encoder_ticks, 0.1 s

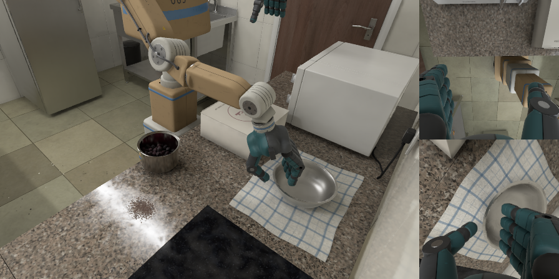R joints 46 16 44 -151 73 139, 721 -244 84, 29 21 -93, 71 60 35, 47, tips 0 -38 180, 43 35 184, 14 35 184, -14 35 184, -43 35 184. L joints 14 99 143 -74 90 -34, 282 337 384, 0 0 -100, 0 -100 0, 156, tips 0 97 180, 43 -93 183, 14 -93 183, -14 -93 183, -43 -93 183. Torso joints 693. Camera 936 -856 671, -49 62 -61, 77 64 3
2573,2228,2550,325,2874,3631,47,0,-38,180,43,35,184,14,35,184,-14,35,184,-43,35,184,2205,3175,3673,1206,3078,1661,156,0,97,180,43,-93,183,14,-93,183,-14,-93,183,-43,-93,183,693

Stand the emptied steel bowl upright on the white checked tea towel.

2560,2247,2658,332,2965,3667,48,0,-39,180,43,36,183,14,35,184,-14,35,184,-43,35,183,2205,3175,3673,1205,3078,1661,156,0,97,180,43,-93,183,14,-93,183,-14,-93,183,-43,-93,183,693
